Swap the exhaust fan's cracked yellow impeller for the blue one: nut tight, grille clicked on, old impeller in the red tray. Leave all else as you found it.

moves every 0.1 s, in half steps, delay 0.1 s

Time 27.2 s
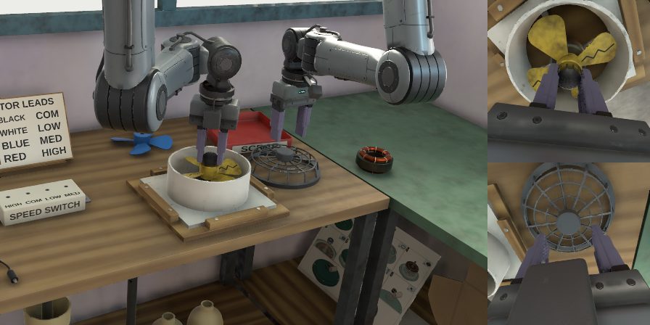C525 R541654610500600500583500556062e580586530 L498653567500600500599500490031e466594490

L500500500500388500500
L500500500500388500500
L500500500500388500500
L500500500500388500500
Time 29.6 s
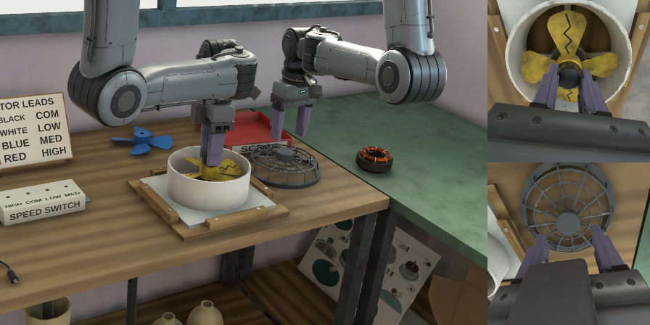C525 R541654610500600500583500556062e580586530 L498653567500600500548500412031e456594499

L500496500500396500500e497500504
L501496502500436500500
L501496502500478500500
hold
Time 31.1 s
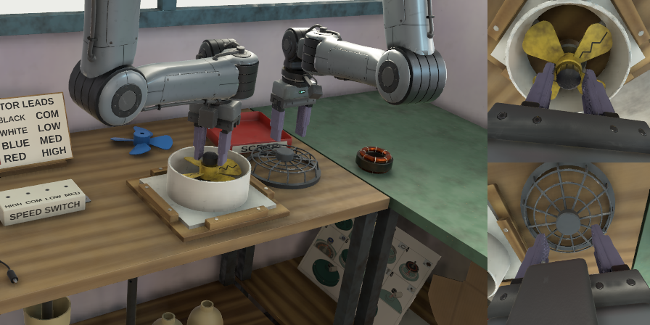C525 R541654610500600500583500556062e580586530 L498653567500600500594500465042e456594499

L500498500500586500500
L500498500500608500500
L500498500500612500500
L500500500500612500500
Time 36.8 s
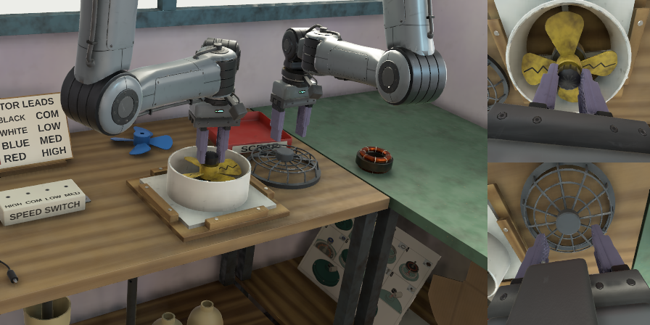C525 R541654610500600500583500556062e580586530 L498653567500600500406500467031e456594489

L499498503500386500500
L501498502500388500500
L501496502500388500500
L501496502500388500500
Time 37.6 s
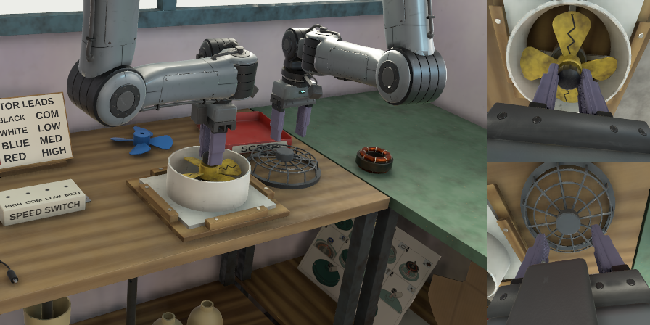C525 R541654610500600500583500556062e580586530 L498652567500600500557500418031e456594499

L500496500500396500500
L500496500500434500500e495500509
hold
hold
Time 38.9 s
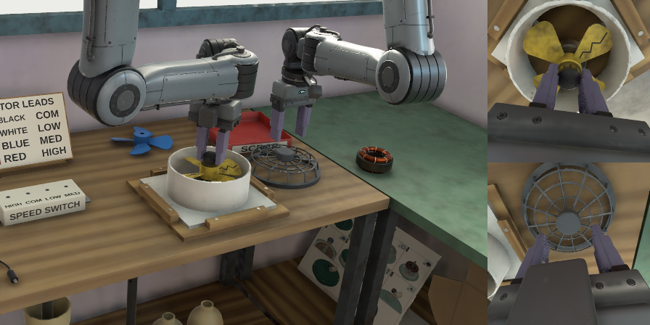C525 R541654610500600500583500556062e580586530 L498652567500600500594500465037e456594499

L500500500500504500500
L500498500500538500500
L500498500500584500500
L498498501500608500500
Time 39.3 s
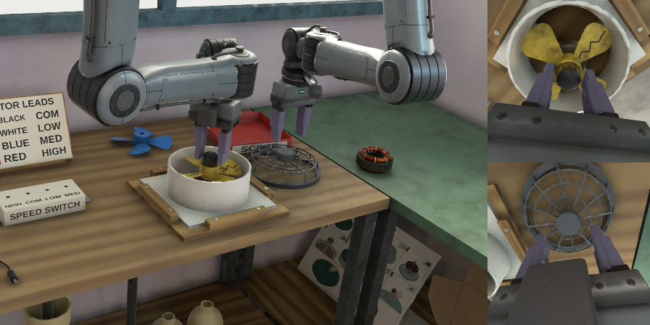C525 R541654610500600500583500556062e580586530 L498652567500600500589500454041e456594499

L498498501500612500500
L500500500500610500500
L499502498500612500500
L500500500500612500500
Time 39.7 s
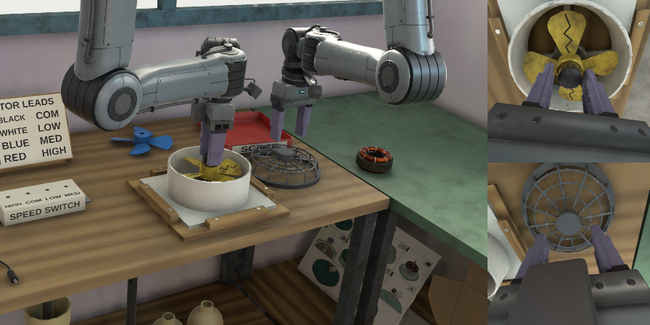C525 R541654610500600500583500556062e580586530 L498652567499600500525500403041e455594493

L500500500500612500500
L500500500499612498500
L500500500499612498500
L500500500500612500500
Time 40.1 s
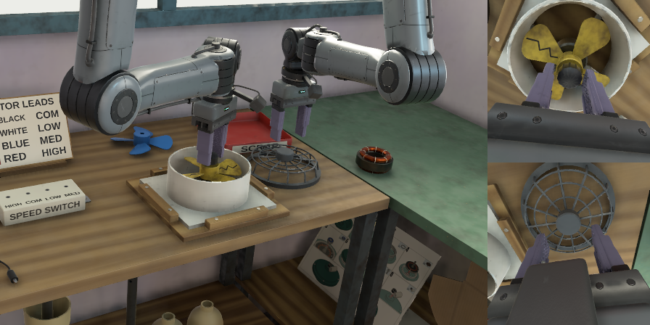C525 R541654610500600500583500556062e580586530 L498652567500600500442500419041e456594489

L500500500500612500500
L500500500500612500500
L502500499500610500500
L500500500500612500500
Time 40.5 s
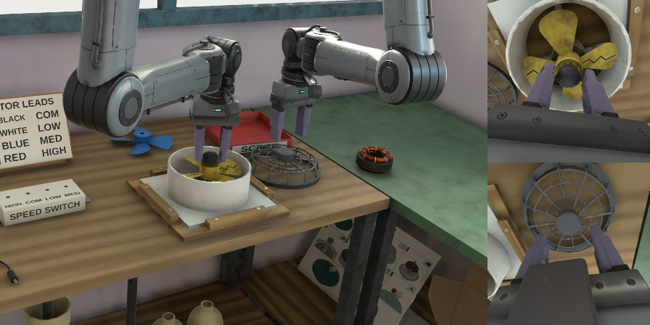C525 R541654610500600500583500556062e580586530 L498652567500600500400500492041e457594486

L500500500500612500500
L500500500500612500500
L500500500500612500500
L500500500500612500500
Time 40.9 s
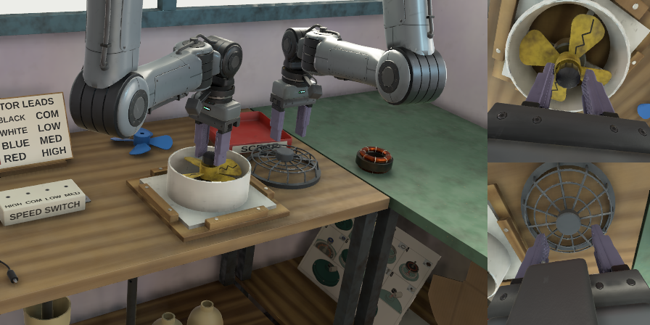C525 R541654610500600500583500556062e580586530 L498652567500600501429499570041e460594486

L500500500500612500500
L501500502500612500500
L501500502498610501500
L500500500498610501500
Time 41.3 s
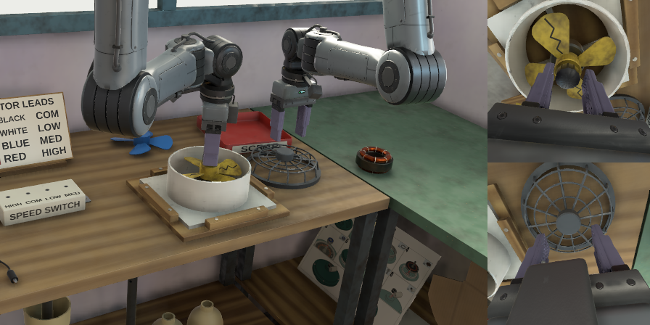C525 R541654610500600500583500556062e580586530 L498652567500600501508499600041e463594487

L502500499500612500500
L500500500500612500500
L498500501500612500500
L500500500500612500500e513500509
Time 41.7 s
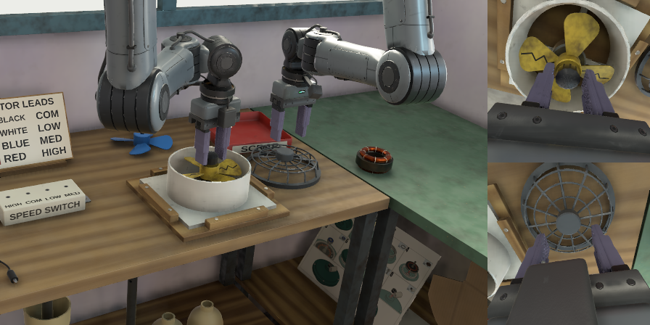C525 R541654610500600500583500556062e580586530 L498652567500600500581500559041e468594491

L500502500500612500500e502500499
L500500500500612500500e498500496
L500500500500610500460e499498498
L502500499500574500500
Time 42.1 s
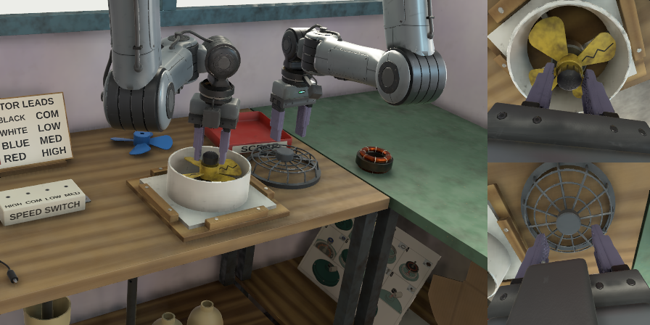C525 R541654610500600500583500556062e580586530 L498652567500600500599500487041e469594492

L500500500500528500500
hold
hold
hold
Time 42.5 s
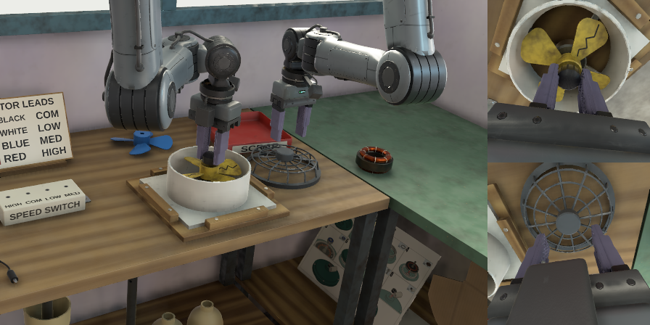C525 R541654610500600500583500556062e580586530 L498652567500600500584500446030e470594492

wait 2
L500500500500452500500
L500500500500404500500
L500500500500388500500
L500500500500386500500
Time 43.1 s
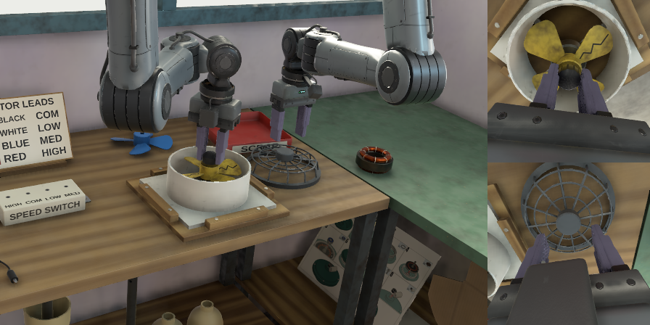C525 R541654610500600500583500556062e580586529 L498652567500600500598500479030e468594491

L500498500500388500500
L502498499500388500500
L502498499500388500500
L502498499499388498500
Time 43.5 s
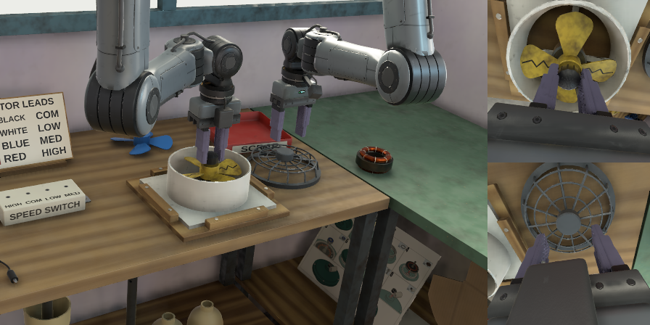C525 R541654610500600500583500556062e580586530 L498652567500600500579500562030e463594487

L503498501500388500500
L503498501500388500500
L503498501500388500500
L503498501500388500500
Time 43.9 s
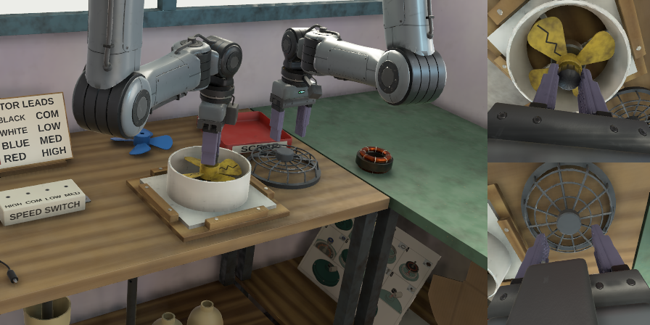C525 R541654610500600500583500556062e580586529 L498652567500600500504500600030e460594486

L503498501500388500500
L501498502500388500500
L501498502500388500500
L502498504500388500500
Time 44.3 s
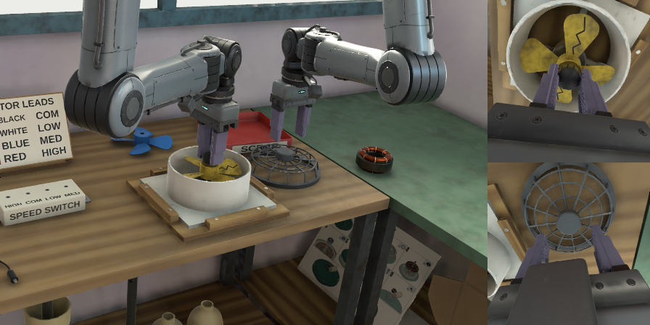C525 R541654610500600500583500556062e580586529 L498652567500600500434500575030e457594486

L501498502500388500500
L501498502500388500500e491500522
L501498502500388500500
L499498503500388500500
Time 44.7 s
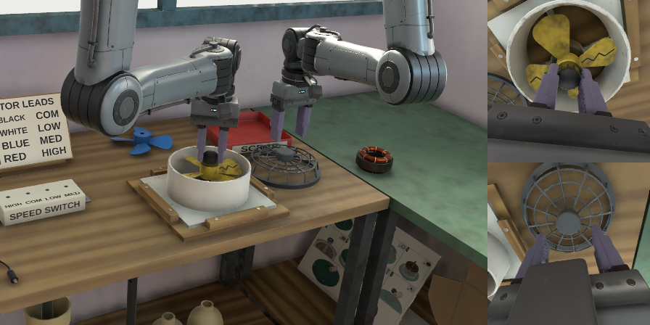C525 R541654610500600500583500556062e580586530 L498652567500600500401500488030e456594489

L499498503500390500500
L499496503500390500500
L499496503500388500500
L499496503500386500500
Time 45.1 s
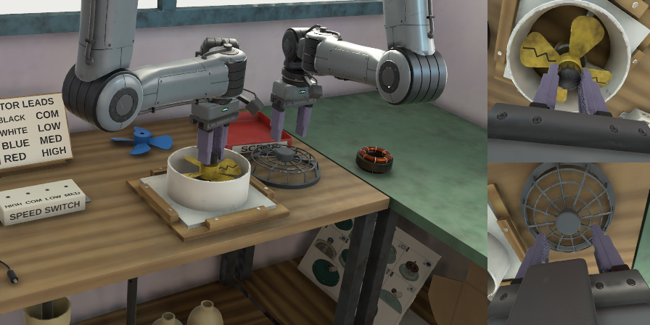C525 R541654610500600500583500556062e580586530 L498652567500600500444500417030e455594494

L501496502500388500500
L500496500498388501500e495498522
L500496500498388501500e495498509
L500496500500388500500e495500504
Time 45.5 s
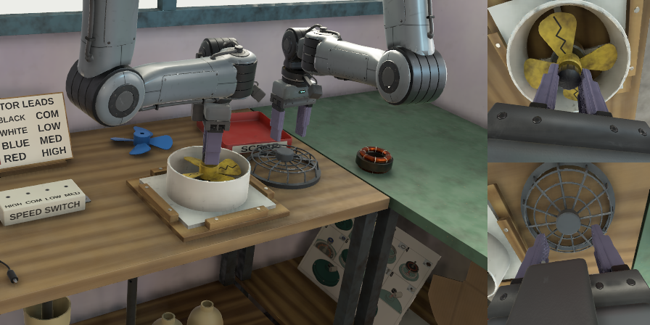C525 R541654610500600500583500556062e580586530 L498652567500600500528500404030e455594499

L500498500500388500500e495500504
L500500500500396500500e499500503
L500500500498436501500
L500502500500478500500
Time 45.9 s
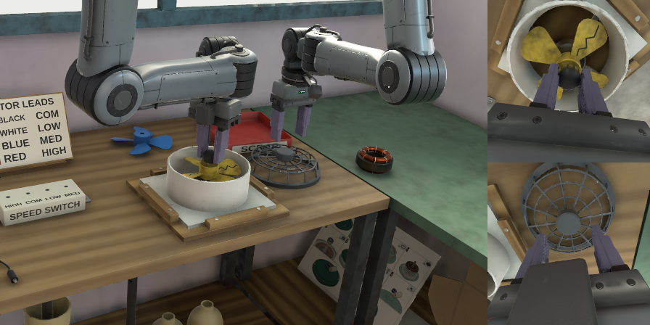C525 R541654610500600500583500556062e580586530 L498651567500600500590500456030e455594500

L500502500500496500500
hold
hold
R488488488500494500494 L499486498
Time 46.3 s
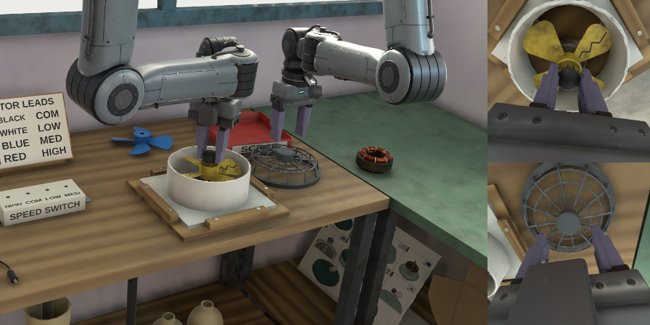C525 R541654610500600500583500556062e580586530 L498652567500600500594500466030e455594500

R475474474500484500500 L499472498500498500500
R461464461500476500500 L496458497500492500500e453492518
R449458449500470500500 L488450493500486500500e444490513
R437464437500466500500 L460464472500482500500e437488492
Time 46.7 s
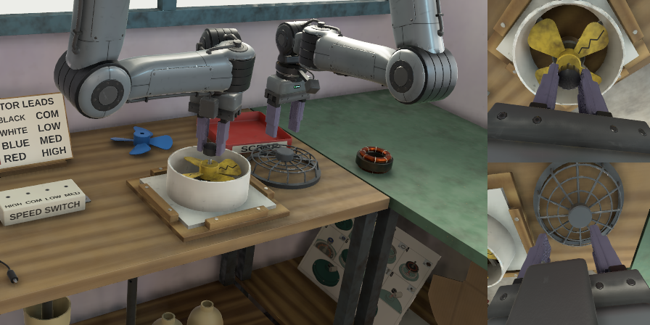C525 R537650607500600500578500563058e586584530 L498647567500600500594500467030e448593504

R430474431498462501500 L431484453499478498500e433486461
R425488427498462501500 L420496443497476499500e442486430
R423500426498464501500 L417500442498476501500e453484416
R428504428498464501500 L418500444501478502500e461482414
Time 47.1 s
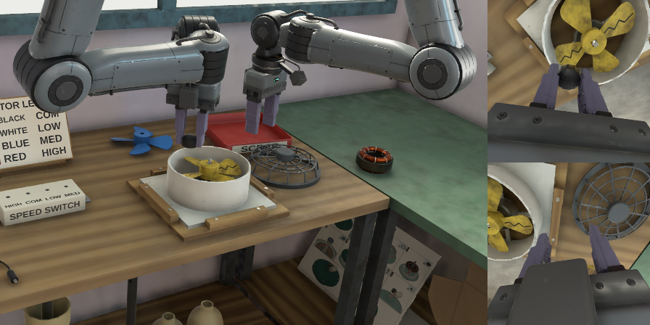C525 R523643593500600500558499581056e597584541 L487641560501600500598499482030e434590496

R428504428498464501500 L418500444501478502500e478480407
R430504431498466501500 L418500444500476500500e498480399
R438504439498470501500 L419500446500478500500e521480395
R451504452500478500500 L424502447498480501500e536482403
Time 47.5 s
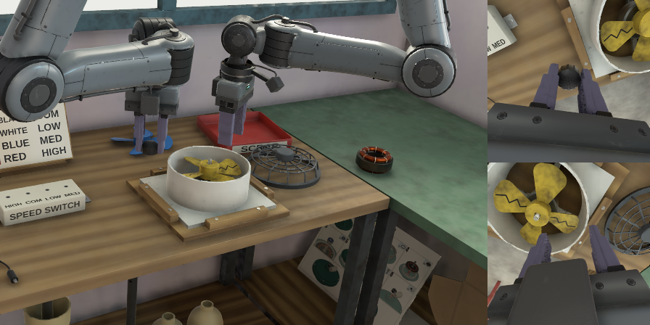C525 R506644575501600500531500595056e594588554 L467641546501600500600499502030e430585474

R468502469501484502500 L431502453499480503500e550484419
R484500485 L448500465501486502500e551488440
R496500495498498501500 L466502476500492500500e542492462
L483502488e523498483
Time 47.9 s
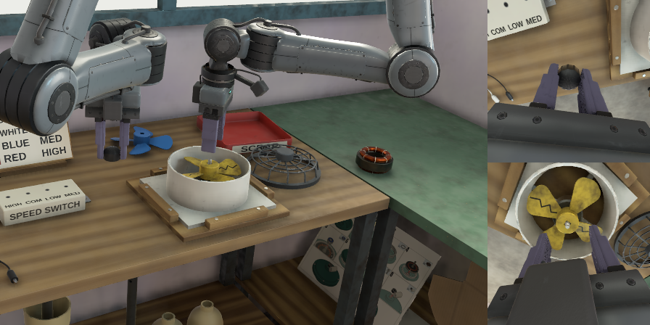C525 R498644567500600501519499598056e588590559 L452640535501600500599499516030e440582456

L495500498501498502500e505498496
Le497500499
hold
hold
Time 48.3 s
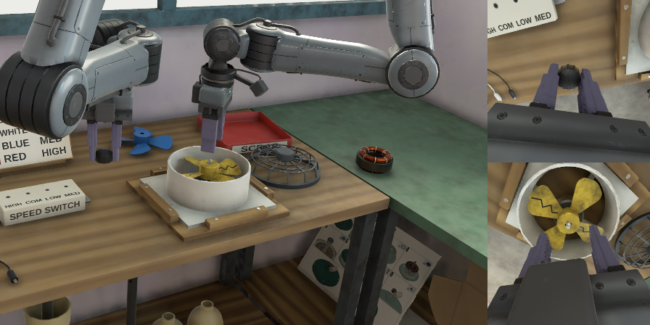C525 R498644567500600500519500598056e588591558 L449641534500600500598500518030e443582453

hold
hold
L501500502
hold
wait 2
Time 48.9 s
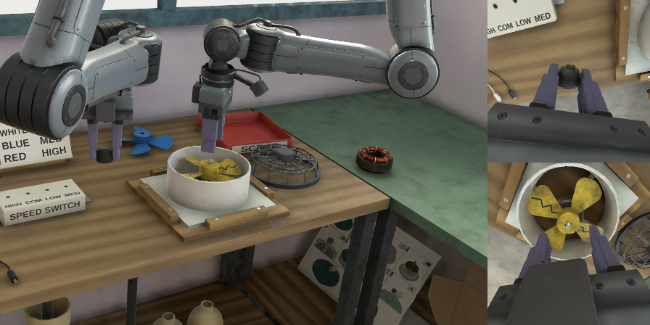C525 R498644567500600500519500598056e588591558 L449641534500600500598500518030e443582454

R500520500
R499540498
R499544498
R500540500
